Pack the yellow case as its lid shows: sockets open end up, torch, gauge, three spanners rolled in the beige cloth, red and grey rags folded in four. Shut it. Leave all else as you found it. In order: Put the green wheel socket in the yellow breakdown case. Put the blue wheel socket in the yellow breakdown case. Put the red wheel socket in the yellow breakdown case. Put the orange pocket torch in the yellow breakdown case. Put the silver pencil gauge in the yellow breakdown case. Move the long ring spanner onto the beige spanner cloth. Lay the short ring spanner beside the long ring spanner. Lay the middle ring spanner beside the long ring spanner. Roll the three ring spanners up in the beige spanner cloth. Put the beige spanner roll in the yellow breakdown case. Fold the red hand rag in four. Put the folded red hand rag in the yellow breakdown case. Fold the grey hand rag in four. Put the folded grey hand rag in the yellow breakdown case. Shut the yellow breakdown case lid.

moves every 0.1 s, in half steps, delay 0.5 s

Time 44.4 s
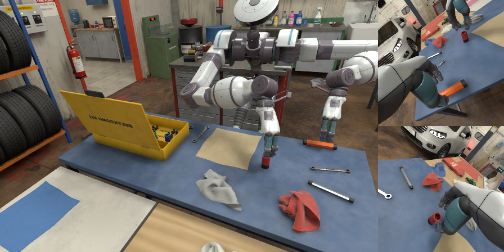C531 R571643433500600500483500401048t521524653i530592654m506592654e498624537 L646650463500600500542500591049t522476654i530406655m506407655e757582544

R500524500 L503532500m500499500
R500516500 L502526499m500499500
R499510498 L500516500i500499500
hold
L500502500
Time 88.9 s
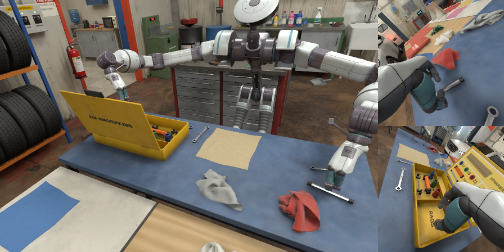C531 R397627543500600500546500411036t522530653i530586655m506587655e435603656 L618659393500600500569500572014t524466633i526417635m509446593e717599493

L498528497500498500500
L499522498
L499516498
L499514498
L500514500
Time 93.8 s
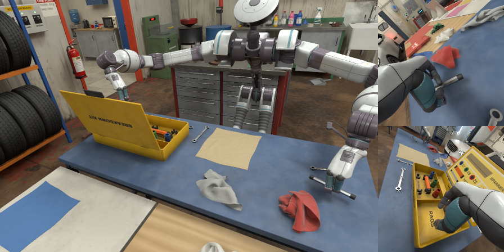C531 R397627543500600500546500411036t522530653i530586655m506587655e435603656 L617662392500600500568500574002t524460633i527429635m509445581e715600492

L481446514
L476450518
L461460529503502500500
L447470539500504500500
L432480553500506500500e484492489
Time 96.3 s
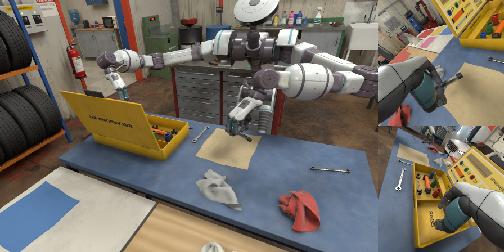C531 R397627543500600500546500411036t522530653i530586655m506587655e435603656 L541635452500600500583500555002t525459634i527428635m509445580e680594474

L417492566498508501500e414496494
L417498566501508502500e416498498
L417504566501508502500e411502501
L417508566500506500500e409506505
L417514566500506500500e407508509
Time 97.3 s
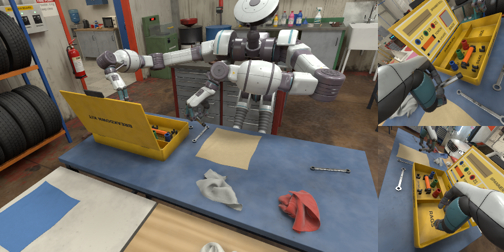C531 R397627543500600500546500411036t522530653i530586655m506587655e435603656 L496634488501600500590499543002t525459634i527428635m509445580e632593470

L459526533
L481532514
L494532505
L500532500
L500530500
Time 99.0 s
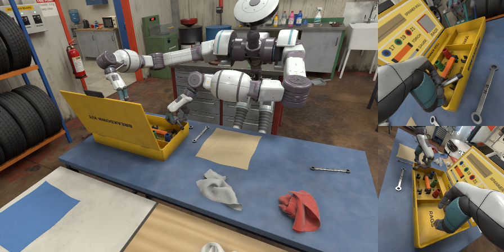C531 R397627543500600500546500411036t522530653i530586655m506587655e435603656 L475649505500600500592500539002t525459634i527428635m509445580e609601476

L502508503
L501508502
L500508500
L500508500
L500508500
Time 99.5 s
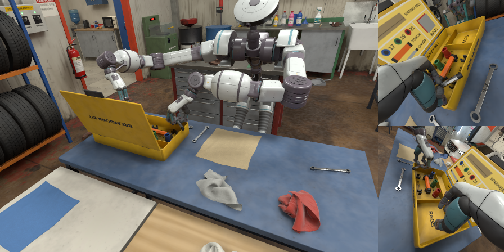C531 R397627543500600500546500411036t522530653i530586655m506587655e435603656 L476650506500600500592500539002t525459634i527428635m509445580e610601476

hold
hold
hold
Lt500497499i500502500
L500502500t500499500i500501500
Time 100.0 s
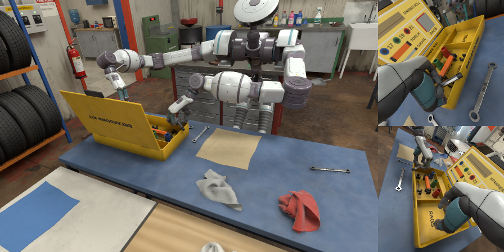C531 R397627543500600500546500411036t522530653i530586655m506587655e435603656 L476651506500600500592500539002t525459633i527429635m509445580e610603476

Lt500501500i500499500
L500500500
Lt500501500
Lt500501500i500499500
Lt500503500i499497500
Lt500507500i499491500m500501504
Lt500509501i499490500m500500507
Lt500505500m500500508
Lt499501499i499497500m500500507
Lm500500505
Lt500499500m500500504
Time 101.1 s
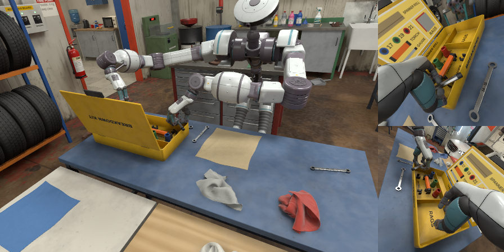C531 R397627543500600500546500411036t522530653i530586655m506587655e435603656 L476652506500600500592500539007t525462634i527425635m509445581e610603476

L500494500
L500486500
L500476500
L500468500
L500458500
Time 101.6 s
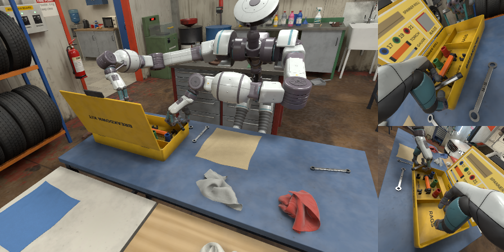C531 R397627543500600500546500411036t522530653i530586655m506587655e435603656 L476652506500600500592500539016t524468633i526417635m509446591e610603476

L500450500e498466497
L500452500
L500462500
L500480500
hold
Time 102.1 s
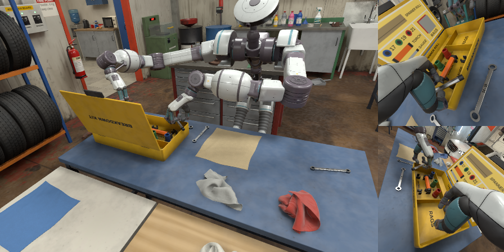C531 R397627543500600500546500411036t522530653i530586655m506587655e435603656 L476647506500600500592500539016t524468634i526417635m509446593e610601476

hold
hold
L500500500t500503504i499495507m499500505
Lt500515515i499481517m499497524
Lt501531519i501464518m497471550
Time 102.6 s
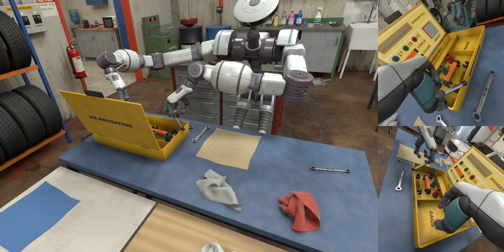C531 R397627543500600500546500411036t522530653i530586655m506587655e435603656 L476637506500600500592500539016t524468634i526417635m509446593e609595476

Lt499538514i503465511m497434554
Lt498529505i506474502m498437536
Lt497516499m500457511
Lt498507498m501479500
hold
Lm500493500
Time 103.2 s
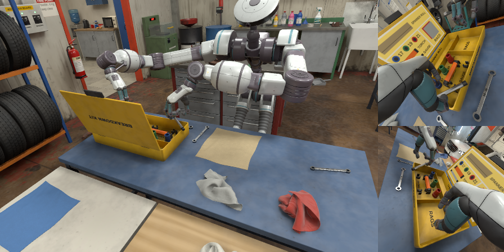C531 R397627543500600500546500411036t522530653i530586655m506587655e435603656 L476637506500600500592500539043t525482648i524396652m507442619e609595476

Lt499498501i500502501m500503500
Lt500495502i500506501m500508500
Lt500491502i500509501m500511500
L500500500500502500500t500490501i500510500m500511500
Lt500489500i500510499m500511500
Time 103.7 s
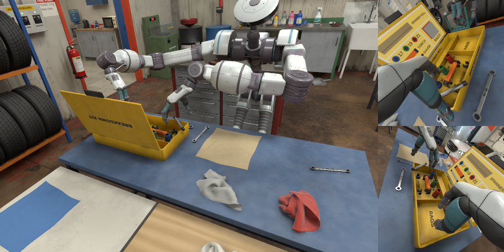C531 R397627543500600500546500411036t522530653i530586655m506587655e435603656 L476637506500600500592500539119t522514652i530371654m506371654e609595476

L500502500t499491499i500509499m500511500
Lt500491500i500510500m500511500
Lt500491500i500510500m500511500
L500502500t500490500i500511500m500511500
Lt500490500i500511500m500511500
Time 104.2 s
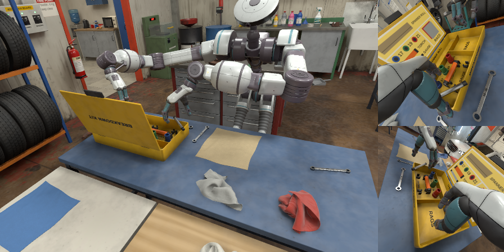C531 R397627543500600500546500411036t522530653i530586655m506587655e435603656 L476637506500600500592500538100t522503654i530383655m506383655e609595476

L498504501500502500500t500490500i500511500m500511500
Lt500490500i500511500m500511500
L498504501t500491500i500511500m500511500
Lt500490500i500507500m500505500
L500504500500502500500t500490500i500505500m500505500
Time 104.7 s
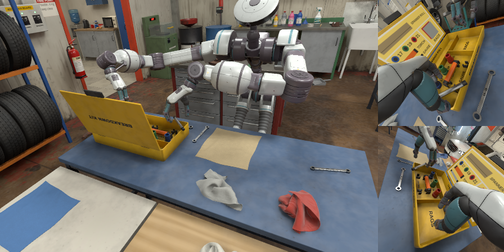C531 R397627543500600500546500411036t522530653i530586655m506587655e435603656 L476638506500600500592500538069t521489653i530399654m506400655e609595476

L500504500t500500499i500501500m500501500
L500504500t500498499i500504499m500504499
L500504503t500499500i500501500m500501500
L500504503500502500500t500496500i500502500
Lt500496500
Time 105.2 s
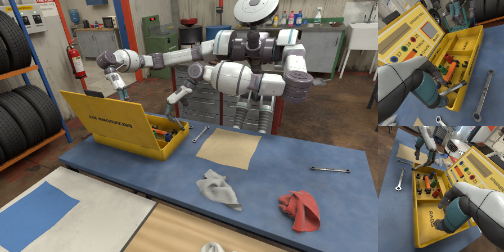C531 R397627543500600500546500411036t522530653i530586655m506587655e435603656 L476638506500600500593500537041t521476654i530414655m506415655e609595476

L500502500500502500500t500499500m500501500
L500504500t500496499i500502499m500502499
Lt500498500i500500501m499500500
L498504501i500501500m500501500
L498502501500502500500t500496500i500502500m500501500
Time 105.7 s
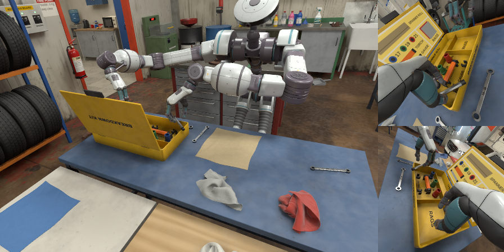C531 R397627543500600500546500411036t522530653i530586655m506587655e435603656 L476639507500600500593500536033t522471653i530417654m506418654e609596476

Lt500499500i500499500m500499500
L500502500i500499500
hold
hold
hold
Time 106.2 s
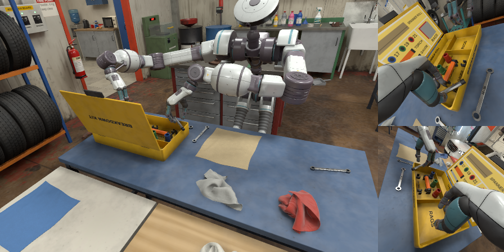C531 R397627543500600500546500411036t522530653i530586655m506587655e435603656 L476640507500600500594500535028t522467653i530418655m505418654e609597476

L500502500
hold
hold
hold
L500504500
L500510500
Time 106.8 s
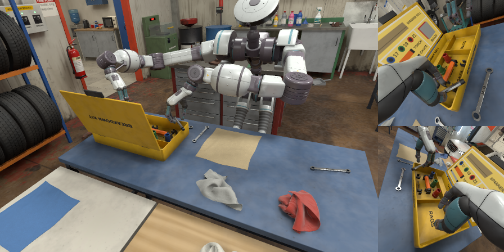C531 R397627543500600500546500411036t522530653i530586655m506587655e435603656 L475641507500600500594500534028t522466653i530418654m506417654e609597476

L500516500
L500518500
L500520500
L500520500e500502500
L500516500e500502500
L500510500
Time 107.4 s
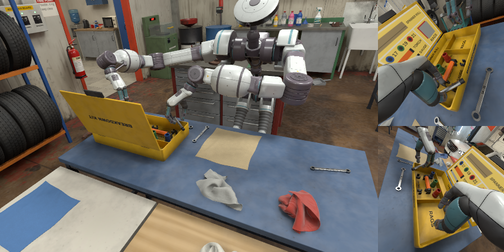C531 R397627543500600500546500411036t522530653i530586655m506587655e435603656 L475643507500600500594500534028t522466653i530418654m506417654e609598476

hold
hold
hold
Lt500498500i500503500m500503500
Lt500496500i500504500m500505500
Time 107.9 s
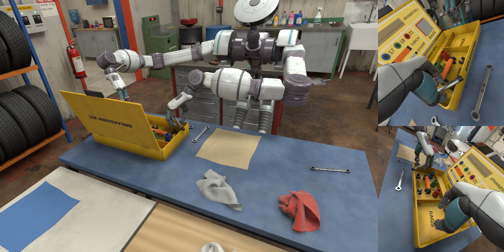C531 R397627543500600500546500411036t522530653i530586655m506587655e435603656 L475647507500600500594500534028t522466653i530418654m506417654e609600476

Li500504500
Li500505500m500505500
Lt499497500i500505500m500505500
Li500505500m500505500
Lt500497500i500505500m500505500
Lt500497500i500505500m500505500
Lt500501500i500501500m500501500
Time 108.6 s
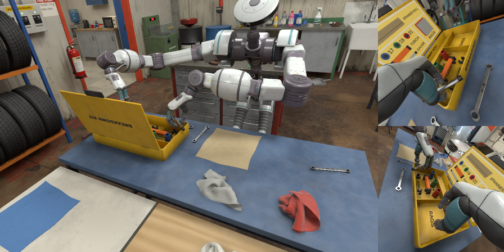C531 R397627543500600500546500411036t522530653i530586655m506587655e435603656 L475647507500600500594500534020t522462653i530422654m506422654e610600476

Lt501496499i500502499m500501499
Lt501490497i500504497m500501498
Lt501487496i500506497m501503498
Lt501489497
Li500507499
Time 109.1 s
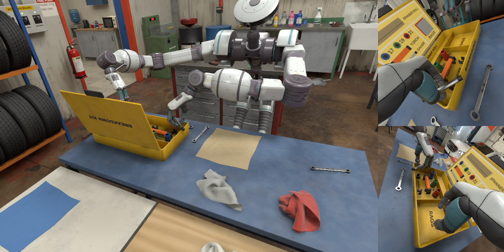C531 R397627543500600500546500411036t522530653i530586655m506587655e435603656 L475647507500600500594500534013t521461653i530428655m505428655e610600476

Li500507498m500504499
hold
hold
L500496500
L500492500
L500486500
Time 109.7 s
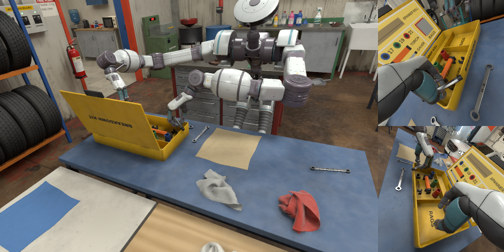C531 R397627543500600500546500411036t522530653i530586655m506587655e435603656 L475647507500600500594500534010t522459652i530428655m506428654e610600476

L498482501
L492482503503494498500
L485486506505486494500
L474492509507478492500
L467496512507472490500
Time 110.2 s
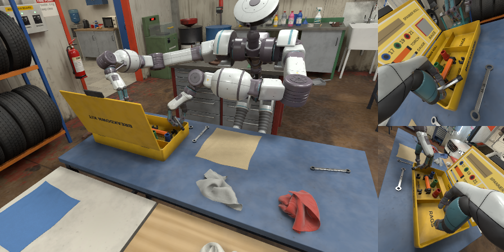C531 R397627543500600500546500411036t522530653i530586655m506587655e435603656 L475646507500600500594500534010t522459653i530429654m506428655e609599476

L464498515509470488500
L464498515510468487500e436484528
L464500512510468487500e437484529
L464500515510466487500e437484532
L464500515510466490500e438490534
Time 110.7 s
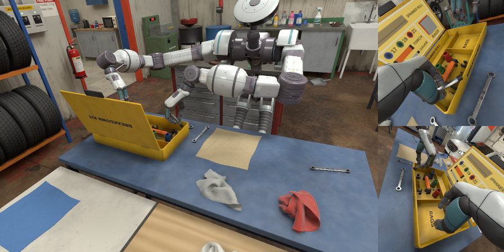C531 R397627543500600500546500411036t522530653i530586655m506587655e435603656 L472643508504600504589495544010t522459653i530429654m506428655e604597478

L464500515510468490500e442474533
L464500512509468488500e443462535
L465500513509468488500e443468537
L470504513507472490500e453488535
L474510509507478492500e460500530
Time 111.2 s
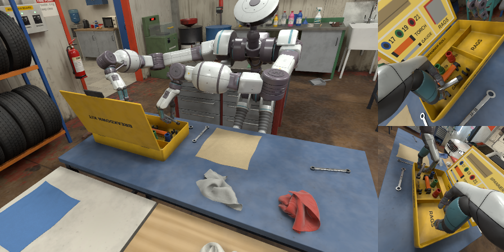C531 R397627543500600500546500411036t522530653i530586655m506587655e435603656 L463643513512598517572480567010t522459653i530429654m506428655e588594485

L485520506504486495500
L494528505
L498534501500498500500
L501534502
L501536502
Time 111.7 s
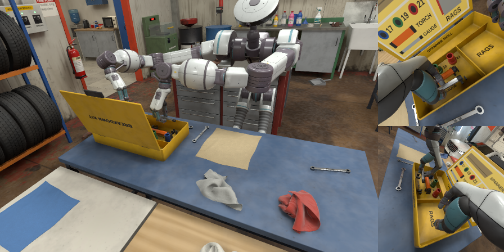C531 R397628543500600500546500411036t522530653i530586655m506587655e435603656 L454643516515595528549468581010t522459653i530429654m506428655e574589494

L501532502
L501524502
L501516502
hold
hold
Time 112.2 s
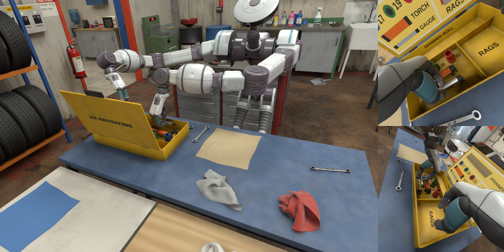C531 R397627543500600500546500411036t522530653i530586655m506587655e435603656 L453651517515594531544466583010t522459653i530429654m506428655e570593497

hold
L500502500
L500504500
L500508500498498501500
L500510500
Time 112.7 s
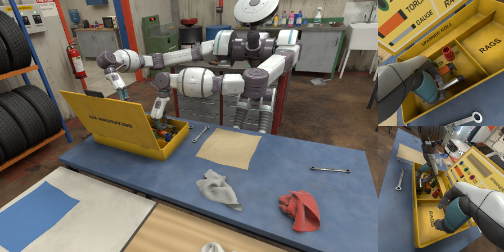C531 R397627543500600500546500411036t522530653i530586655m506587655e435603656 L453655518515594530545466583010t522459653i530429654m506428654e571596497

L500512500498500501500
L499512498498500501500e502498499
L500514497498498501500
L500516497498498501500
L500518497
hold
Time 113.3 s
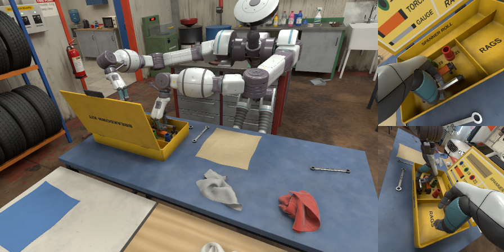C531 R397627543500600500546500411036t522530653i530586655m506587655e435603656 L453656518514595529544468584010t522459653i530429654m506430654e571597497

hold
hold
hold
L499510496t498489497m500499500
L499506496
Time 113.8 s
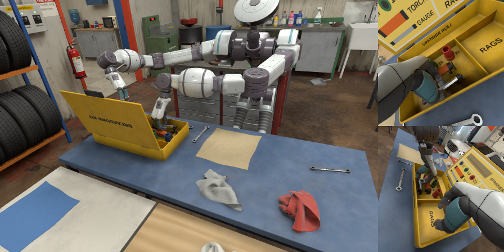C531 R397627543500600500546500411036t522530653i530586655m506587655e435603656 L453657518512596526544471585009t523460653i530429654m506432654e571596497

L499502496
L499500496
L501498494
hold
hold
L499502496
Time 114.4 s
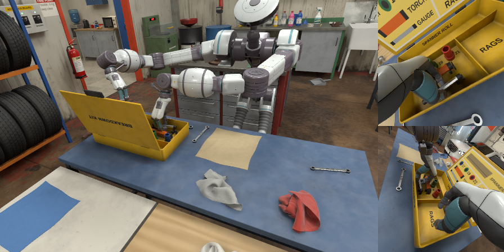C531 R397627543500600500546500411036t522530653i530586655m506587655e435603656 L453657518513596526544471585010t523460653i530429654m506432654e571596497

L499502496500500500500
hold
hold
L499500496502502499500
L499498496502504499500
L499498496500506500500
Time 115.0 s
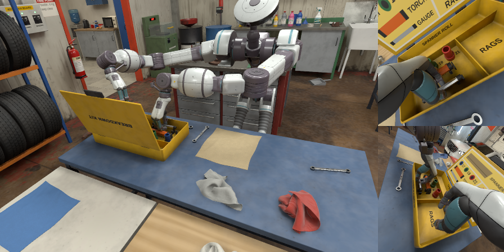C531 R397627543500600500546500411036t522530653i530586655m506587655e435603656 L453657518513595527544470585010t522460653i530429654m506430654e571596496

L499498496500506500500
hold
hold
hold
L499502498500502500500
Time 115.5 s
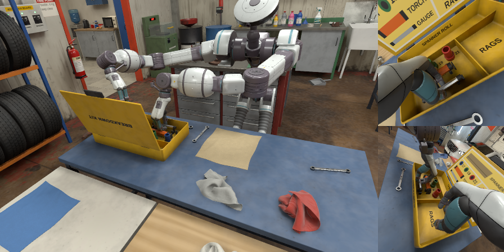C531 R397627543500600500546500411036t522530653i530586655m506587655e435603656 L453656518513595527545470584010t522460653i530429654m506430654e571596496

L499502498500504500500
L499502498500504500500
hold
hold
L498500497
hold
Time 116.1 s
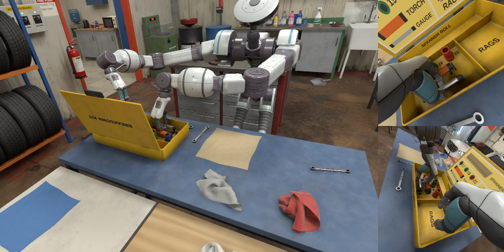C531 R397627543500600500546500411036t522530653i530586655m506587655e435603656 L453656518514595526547470583010t522460653i530429654m506429654e571595496

L498500494
hold
hold
hold
Lt500494498i500503499
Lt500499500i500501500m500499500
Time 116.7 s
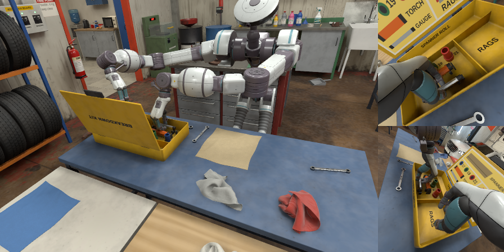C531 R397627543500600500546500411036t522530653i530586655m506587655e435603656 L453656517514596526549470582010t522460653i530429654m506429654e571595496

Lt500501500i500499500
Li500499500m500498500
Lt499500500i500499500
L498502497t500501500i500498500m500496501
Lt500503500i500496500m500493501
Lt500503499m500491501
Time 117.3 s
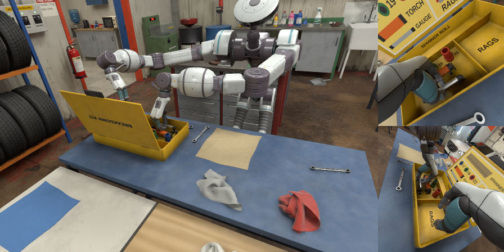C531 R397627543500600500546500411036t522530653i530586655m506587655e435603656 L453656517514596526549470582011t522461653i530429654m506430654e572595496

Lm500490502
Lt500499500m500489503
Lm500489503
Lt500498500m500489503
Lm499488504
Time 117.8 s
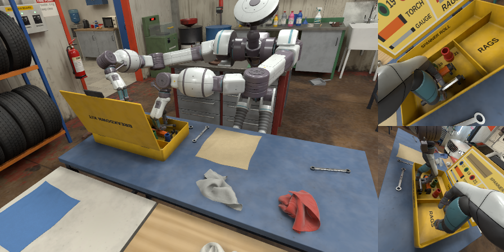C531 R397627543500600500546500411036t522530653i530586655m506587655e435603656 L453656517514596526549470582015t522463653i530426654m506431653e571595496

L498504494m499488504
Lm499487504
L500502493
L498498491m500487504
L498492491
L497486492
L497478492m500490503
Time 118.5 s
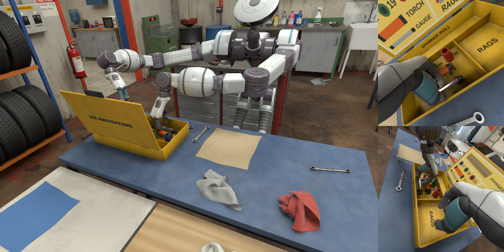C531 R397627543500600500546500411036t522530653i530586655m506587655e435603656 L453655518514596526549471582018t522463653i530423654m506427653e571595496

L498470494
L505458494498500501500i500499500m500500499e507470492
L514440492492500503500i500498500m500505497
L530428487489498506500m500506497
L546428481488496507500t500500501
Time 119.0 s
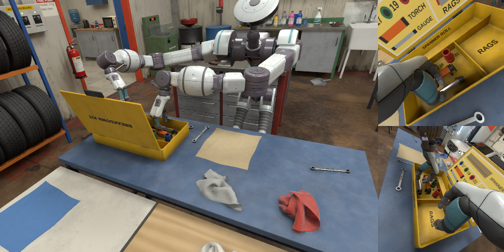C531 R397627543500600500546500411036t522530653i530586655m506587655e435603656 L453652517514596526549471582023t522463653i530423654m506417657e571594496

L565442469488494504500m500502500e557462460
L580458463491496504500e574468452
L592472456492496503500e583478451
L597476453492494503500e591484452
L597478453494494502500e592488456
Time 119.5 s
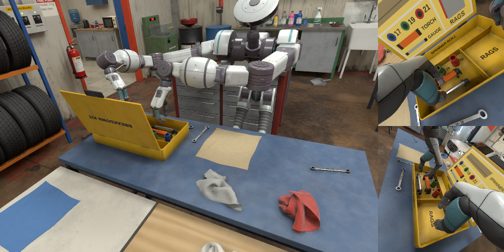C531 R397627543500600500546500411036t522530653i530586655m506587655e435603656 L458638513511598519549478585022t522463653i530422654m506420654e577585491

L597480456494494502500e593490461
L594482455494496502500e594492465
L591480458494496502500e589490472
L575484464496496501500e576492478
L554488475496496501500e550494487
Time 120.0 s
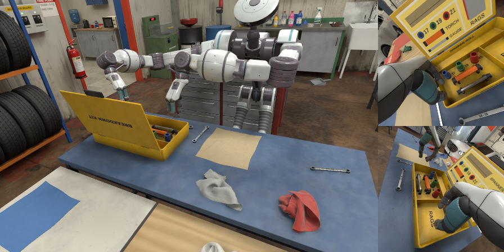C531 R397627543500600500546500411036t522530653i530586655m506587655e435603656 L480629502505599512545487588022t522463654i530422654m506421655e599579479

L529494486e528494494
hold
hold
hold
hold
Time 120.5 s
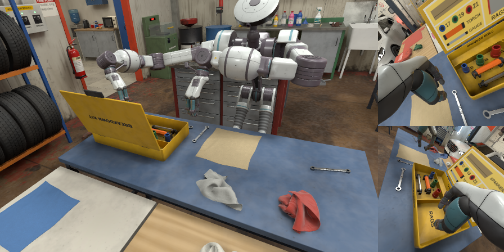C531 R397627543500600500546500411036t522530653i530586655m506587655e435603656 L501625493502600507542493590022t522463654i530421654m506421655e620577472

Lt499502500i499497501m500501499
Lt499512502i498485503m500509493
Lt499529503i495469503m501522472
Lt500540500i494457499m502521454
Lt501538496i494468496m502512453
Lt501525495i496480495m501502470
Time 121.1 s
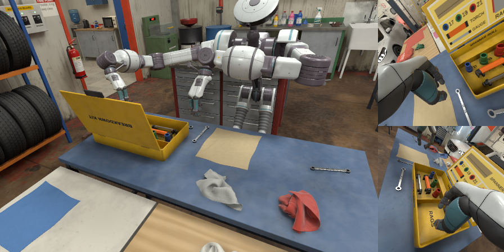C531 R397628543500600500546500411036t522530653i530586655m506587655e435603656 L502625492503600506542493591022t522463654i530422654m506421655e621577472

Lm501501486
Lm500502493
Lm500501496
hold
hold
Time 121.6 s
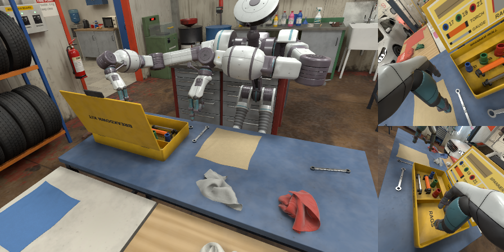C531 R397627543500600500546500411036t522530653i530586655m506587655e435603656 L502625492503600506542493591075t521506654i523378655m508444603e621577472

Rt500499500i500501500
Rt499493502i498509502m500493496
Rt499479503i496520503m501478480
Rt500470501i494534500m502468456
Rt501469498i494532496m502479451
Rt500475496i495522495m502491461
Rt500485497m501498484
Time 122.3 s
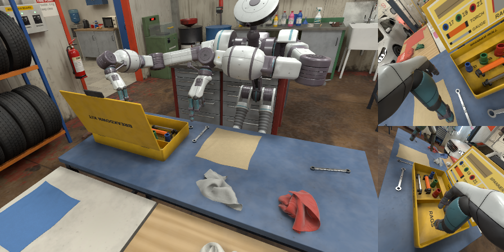C531 R397627543500600500546500411036t522530653i530586655m506587655e435603656 L502625492503600506542493591085t522514652i522373654m508445593e621577472

Rm501499492
hold
Rm500500497
hold
hold
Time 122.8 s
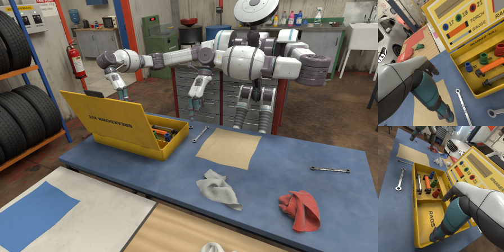C531 R397627543500600500546500411077t522494654i523626654m508555601e435603656 L502625492503600506542493591085t522514652i522373654m508445593e621577472

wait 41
R507500500500504500500i500495501 L511500494t500494501i500501500
R518502501500508500500t500504501i500489502 L525502487500498500500t500490502i500504501
R534502502500512500500t500507501i500487501 L545504474t500488502i500507501
R546504501500518500500t500510501i500488501 L562504466498496501500t499488501i499507500
R554504502500522500500t500510500i500489500 L576506461497496500500t499488500i499507499e579504489
R557504503500524500500t500510500i500489500 L579506459499496498500t500490499e581500492
